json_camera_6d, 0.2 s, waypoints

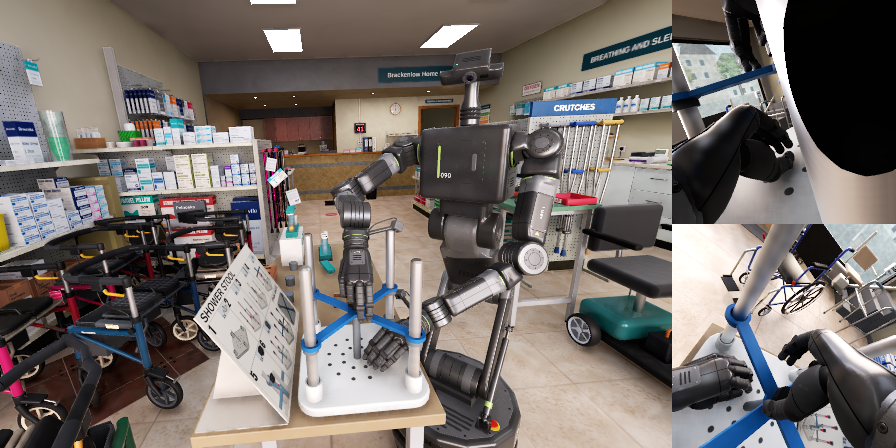R 66 194 698, 5 96 27, -6 27 -96, 60, tips 17 6 124, 24 81 126, 6 81 126, -10 40 66, -22 39 59. L 86 330 744, -68 73 -6, 42 46 78, 4, tips 16 -41 122, 21 -60 125, 4 -60 125, -12 -61 121, -28 -63 110. Base. Camera 552, -4 -96 -26
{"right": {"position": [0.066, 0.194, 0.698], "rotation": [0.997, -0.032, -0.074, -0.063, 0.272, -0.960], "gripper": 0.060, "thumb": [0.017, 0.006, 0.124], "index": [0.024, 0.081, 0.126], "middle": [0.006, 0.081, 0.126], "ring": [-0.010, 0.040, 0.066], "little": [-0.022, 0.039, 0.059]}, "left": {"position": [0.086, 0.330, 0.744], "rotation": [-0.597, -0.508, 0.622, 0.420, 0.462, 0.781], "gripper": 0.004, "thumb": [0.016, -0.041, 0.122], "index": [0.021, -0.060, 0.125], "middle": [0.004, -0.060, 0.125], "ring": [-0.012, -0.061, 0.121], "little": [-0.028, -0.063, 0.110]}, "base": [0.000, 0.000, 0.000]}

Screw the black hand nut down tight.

{"right": {"position": [0.055, 0.200, 0.675], "rotation": [0.997, -0.027, -0.068, -0.059, 0.261, -0.964], "gripper": 0.052, "thumb": [0.015, 0.014, 0.124], "index": [0.024, 0.081, 0.126], "middle": [0.006, 0.081, 0.126], "ring": [-0.010, 0.040, 0.066], "little": [-0.022, 0.040, 0.059]}, "left": {"position": [0.090, 0.347, 0.751], "rotation": [-0.600, -0.502, 0.623, 0.438, 0.445, 0.781], "gripper": 0.045, "thumb": [0.007, -0.001, 0.125], "index": [0.021, -0.060, 0.126], "middle": [0.004, -0.060, 0.125], "ring": [-0.012, -0.060, 0.122], "little": [-0.028, -0.063, 0.110]}, "base": [0.000, 0.000, 0.001]}
